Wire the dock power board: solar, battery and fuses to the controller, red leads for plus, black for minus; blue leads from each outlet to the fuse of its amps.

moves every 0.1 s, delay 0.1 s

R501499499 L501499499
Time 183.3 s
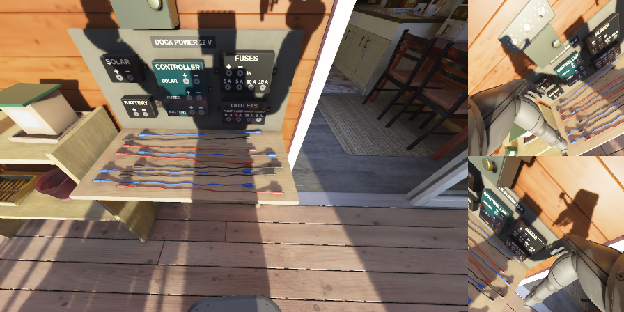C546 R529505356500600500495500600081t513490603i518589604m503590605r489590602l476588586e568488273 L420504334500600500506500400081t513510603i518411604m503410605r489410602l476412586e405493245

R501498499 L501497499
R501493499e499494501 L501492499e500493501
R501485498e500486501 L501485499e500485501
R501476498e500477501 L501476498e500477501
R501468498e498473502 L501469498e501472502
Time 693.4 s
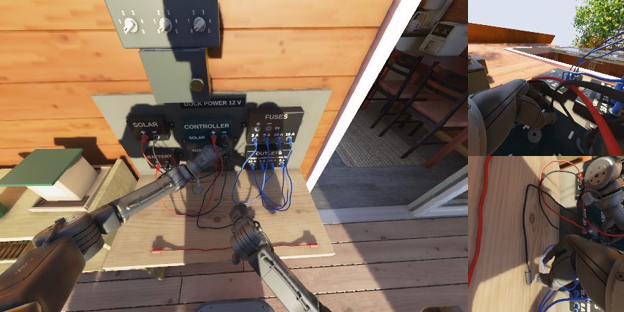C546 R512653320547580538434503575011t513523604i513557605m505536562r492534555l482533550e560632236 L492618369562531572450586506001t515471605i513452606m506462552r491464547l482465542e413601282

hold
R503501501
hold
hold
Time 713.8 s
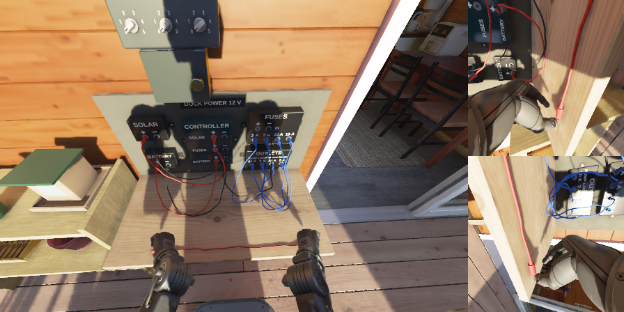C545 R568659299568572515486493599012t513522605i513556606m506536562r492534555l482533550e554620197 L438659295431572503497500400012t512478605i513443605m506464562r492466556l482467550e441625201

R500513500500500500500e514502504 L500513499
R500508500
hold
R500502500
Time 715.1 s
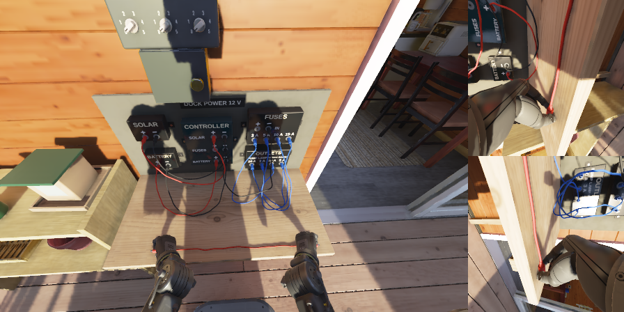C545 R569663299568571515486493599004t510527605i513550606m506536562r492534555l482533550e560621198 L438663295431572503497500400003t512471605i513447606m506464562r492466556l482467550e441625201

Rt504516494i503485493m500500498r500500498l500500498 Lt501494498i501507498
Rt504522491i504479490m500500497r500500497l501500498 Lt502487495i503515495m500500498r500500498l501499498
Lt502480491i504522490m500500497
Ri504479491m500500497r500500498l501500498 Lt502479491i504523490r500500497l501500498
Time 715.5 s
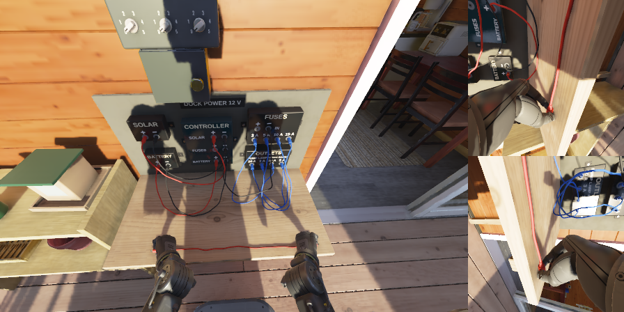C545 R569663299568571515486493599001t511529604i514548605m506536560r492534553l482533548e560621198 L438663295431572503497501400000t512468605i513448606m506464561r492466555l482467549e441625201

Rr500500498 Li504524490m500500497l500500498
Rt505521492m500500497r500500498l500500498 Lm500500497r500500498l500500498
L500502500t504480492r500500498l500500498
R500500500i504479490m500500497r500500498l500500498 Lm500500497r500500498l500500498
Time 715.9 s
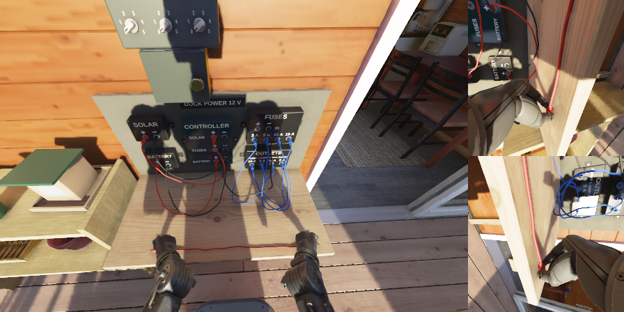C545 R569663299568571515486493599001t510529604i513548606m506537557r492534551l483533546e560621198 L438663295431572503497501400000t511468604i513449606m506464557r492466552l482467547e441625201

R500497500500497500500e512498499 L500498500500501500500
R500491501499492500500e526496500 L501493501501504499500m500500498r500500498l500499498
R500478505499486500500t504518493i503482492m500501498r500501498l500501499e545493503 L503481503503509496500
R499465510499481499500t503512496i501488495l500501499e555491508 L506469506506514494500t503485494i503517493m500499498r500499498l500499498
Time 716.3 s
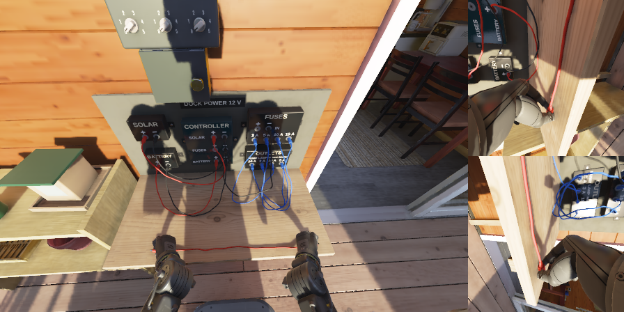C545 R569660300568571519480493598001t511528604i514548606m506537554r492534549l482533544e566620198 L438661295431573506493501400000t512469605i513449606m506463555r492466549l482466544e439624200

R499453519499478499500t503510497i501490497l500501499e561491518 L511459512508519492500t502490497i502511496r500499498
R498446528499477499500r499501499l500501499e562492531 L515453517510521491500l500499499
R498444537499476499500e562493544 L519451523510523490500t502488496i502512496r500499499
R497444542499476499500t503513496i502487495e560492555 L522451527510523490500t502485495i502514495
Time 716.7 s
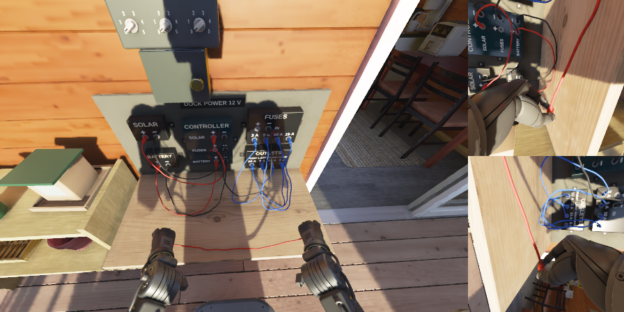C545 R568648306563571531461494592003t511528605i514548606m506538553r492535548l482535543e580618202 L441650299439576522477510403002t512470605i513450606m506462553r492465548l482465543e432623199

R495445544499476499500t503515495i502485494r500501499 L524453530510524490500t503483493i503516494
R492444545499476499500t503517494i503484493 L525454532511524490500t503481492i503518493
R488444543500475499500t503519493i503482492 L525456534511524490500t503479492i504520492
R483443540500475499500t503521492i501480491 L525459535511524489500t503478491i504522491
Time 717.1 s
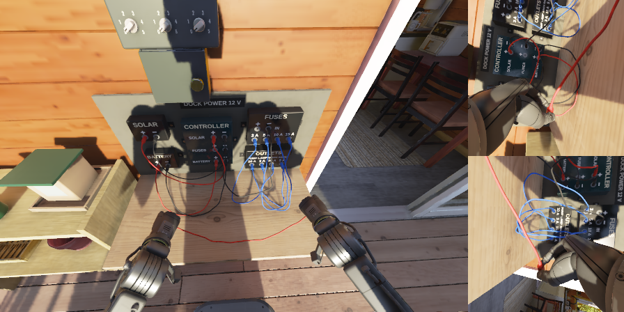C546 R566631320554571545440496580002t511528604i518547606m506538553r492536547l482535543e597616220 L449636309456578544456523413001t513469605i513450606m506462553r492464547l482465543e422623206

R478443537499475500500t506522491i500480490 L526462538511524489500
R474443535499476500500 L526465540510524489500
R470444533499476500500i503480490 L526468542510524490500i504522490
R466446533500476499500 L527472544510524490500
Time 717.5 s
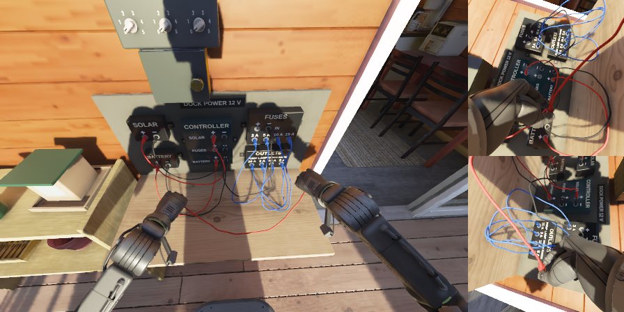C546 R558612333540571558419497559002t509528604i514547605m506538553r492536547l482535543e609608246 L459623322480576562438539432000t513469605i513450606m506462553r492464547l482465543e409621224

R462450534500475500500e502472569 L527477547511524489500
R457454536500475500500e499468569 L527483549511524489500
R454460538499475500500e492468567 L527490551511524489500
R452466539499476500500e481475564 L526496553511524489500
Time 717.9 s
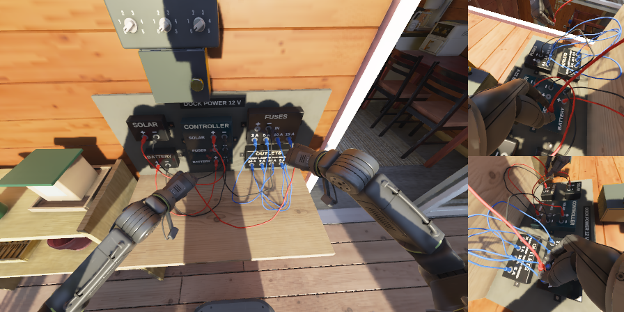C546 R546598344525571566407499537002t510528604i514547605m506538553r492536547l482535543e609599267 L469617337505569572428552454000t512469605i515450606m506462553r492464547l482465543e403616240

R451473539499476500500 L525501553510524489500
R452481538499476500500 L523504551510524488500
R456491535500476500500t508521492i504480491 L519505547510522489500
R462501532500477500500 L513505542510520490500
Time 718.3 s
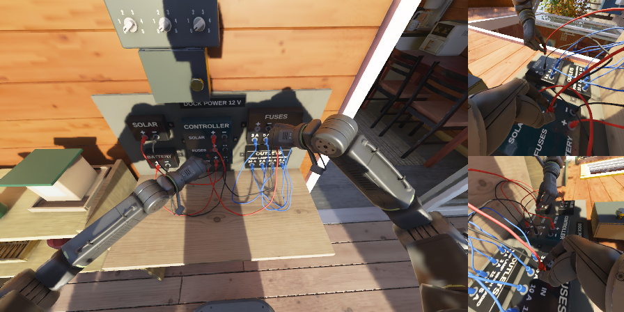C546 R534592354511572569401500516002t510528604i514547605m506538553r492536547l482535543e603595280 L478618350529561574426563477000t512469605i515450606m506462553r492464547l482465543e399608255

R471507527500481500500 L507503535508516492500
R479509523500486501500 L504502527506512495500
R488507517t503522491 L504500518
R493504511 L504500511t503484494i501516494
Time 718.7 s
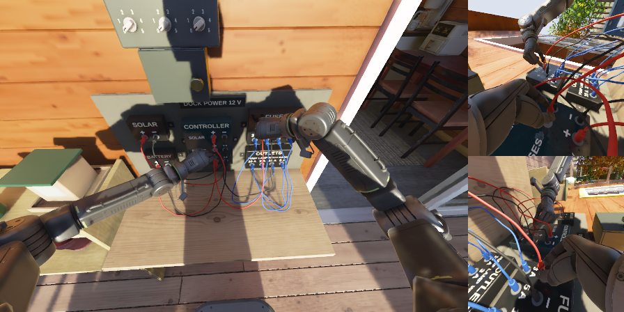C546 R524593363497572569400500496002t514528605i513547605m506538553r492536547l482535543e594593288 L482619361546551572429571495000t512469605i515450606m506462553r492464547l482465543e397589277

R497502506t501519493i503483493 Lt503489497i500510497r500499499
Rt500513496i502489496 L502499502i501510496
Rt500511497i501491497
Ri499490496 Lt502488496
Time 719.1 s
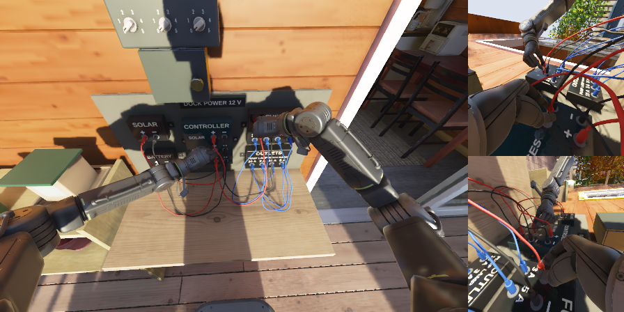C546 R523594365496572570400500495002t512528605i515548606m506538553r492536547l482535543e593594289 L483619363547551572429571496001t513470605i513449606m506462553r492464547l482465543e398588279

Rt503511497
hold
hold
hold
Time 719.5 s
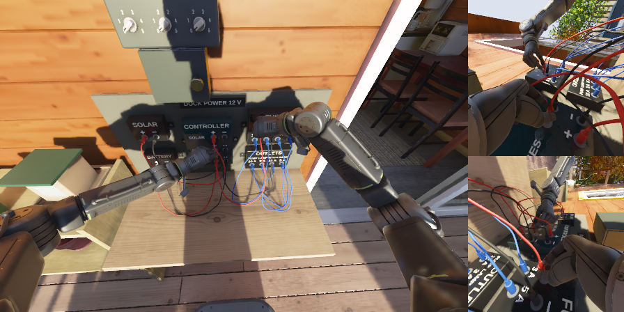C546 R523594365496572570400500495003t512527605i513548606m506538553r492536547l482535543e593594289 L483619363547551572429571496001t514470605i513449605m506462553r492464547l482465543e399588279

hold
L500499498
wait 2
Rt501511497 Lt500489496
hold
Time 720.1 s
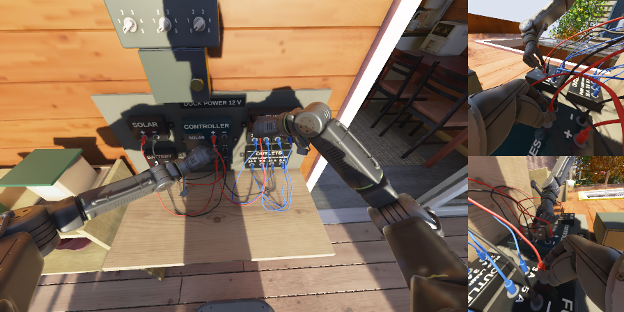C546 R523594365496572570400500495003t512527605i513548606m506538553r492536547l482535543e593594289 L483618363547551572429571496001t514470605i513449605m506462553r492464547l482465543e398588279

hold
hold
R499499502 L500499501
R497498504 L500498503
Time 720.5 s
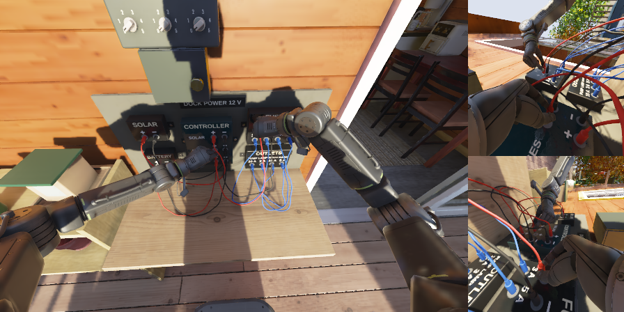C546 R523594365496572570400500495003t512527605i513548606m506538553r492536547l482535543e593594289 L483619363547551572429571496001t513470605i513449605m506462553r492464547l482465543e398588279

R497498504
hold
R499499502 L500499502
R499499502 L500499502
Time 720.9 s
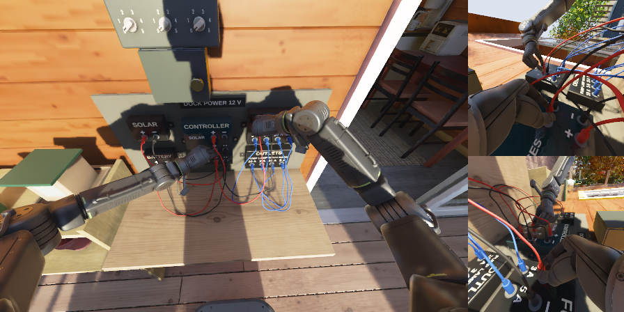C546 R523594367496572570400500495003t512527605i513548606m506538553r492536547l482535543e592593290 L483618364547551572429571496001t513470605i513449605m506462553r492464547l482465543e399587280

R499499504t501512496 L500499504
R499499504 L500499504
hold
hold
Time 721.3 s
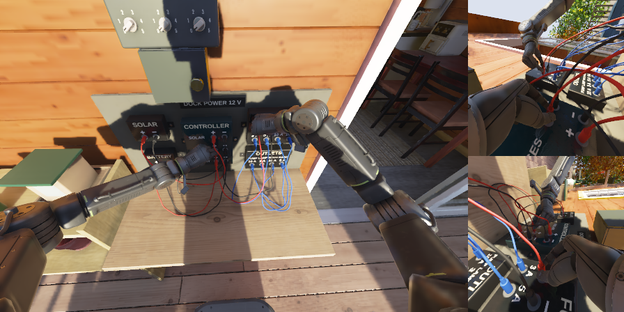C546 R522594368496572570400500495003t512528605i513548606m506538553r492536547l482535543e591593291 L483618365547551572429571496001t513470605i513449605m506462553r492464547l482465543e399587281

Lt501486495i502513496
Rt500513496i502488496 L500500501t501484494i503515495
Rt501515495i503486494 Lt501482494i503517494
Rt501517494i503484493 Lt501481492i503519492
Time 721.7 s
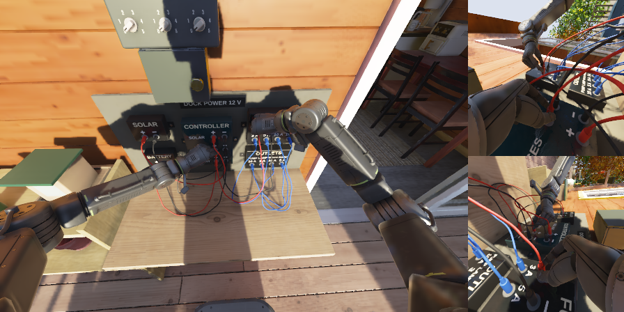C546 R522594368496572570400500495003t512528605i513548606m506538553r492536547l482535543e591593292 L483618366547551572429571496001t513469605i514449606m506462553r492464547l482465543e400587281

Rt501519493i503482492 Lt501479491i502521491
R500500500t502521492i503481492 Lt502478490i501522490
Rt502522491i504480491 Lt502479491
hold
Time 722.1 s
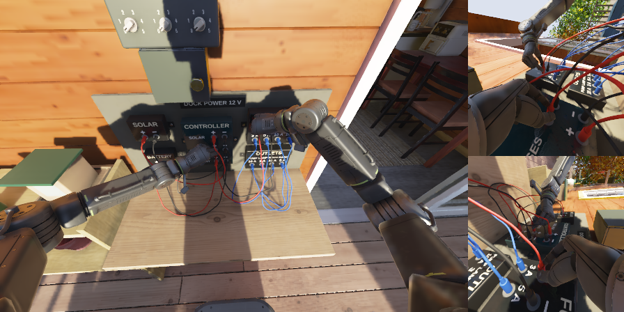C546 R522594368496572570400500495002t511528604i513548605m506538553r492536547l482535543e591593292 L483618366547551572429571496000t513469604i515449606m506462553r492464547l482465543e400587281

hold
hold
hold
hold
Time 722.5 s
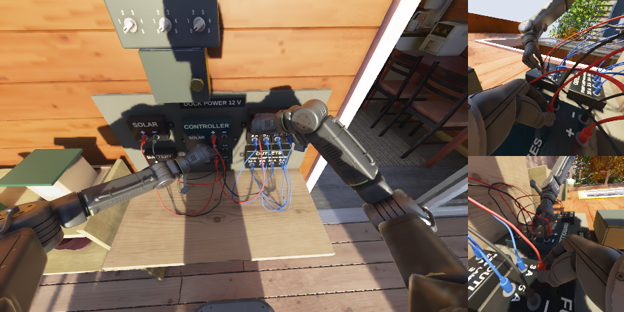C546 R522594368496572570400500495002t511528604i513548605m506538553r492536547l482535543e591593292 L483618366547551572429571496000t513469605i513450606m506462553r492464547l482465543e400587282

hold
R501500501 L499500501
R501500502 L498501502
R501500502502500500500 L498501502501499500500
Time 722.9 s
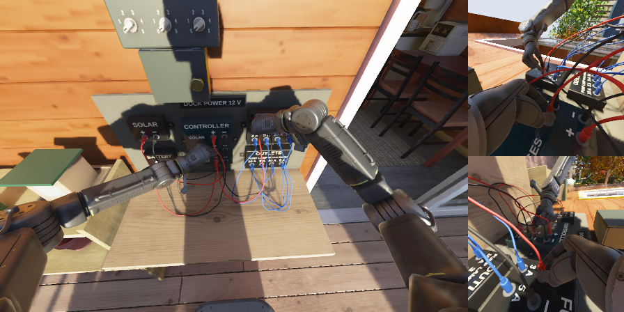C546 R522594369496572570400500495002t511528604i513548605m506538553r492536547l482535543e591593292 L483618366547551572429571496000t513469605i513450606m506462553r492464547l482465543e400587282

R501500502504500500500 L498501503502498500500
R501501501507500500500 L499501502504496500500
R501502501510500500500 L500502501506493500500
R501502501512500501500 L500501501508492500500
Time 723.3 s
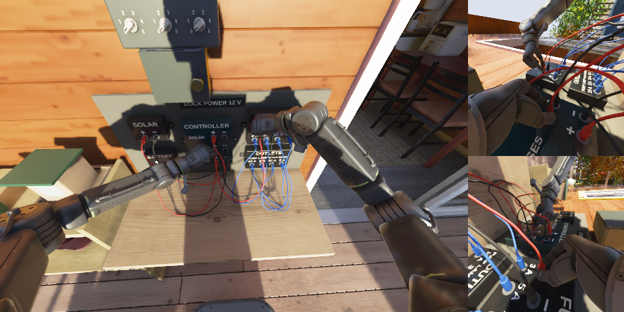C546 R523594369496569572400500495002t511529604i513548605m506538553r492536547l482535543e592594291 L482618366546549574429571497000t513469605i513450606m506462553r492464547l482465543e400588281

R501502500513500501500 L501502500509491501500
R500501500513500501500 L500501501509491501500
R500501500512500500500 L500501501508491501500
L499501501
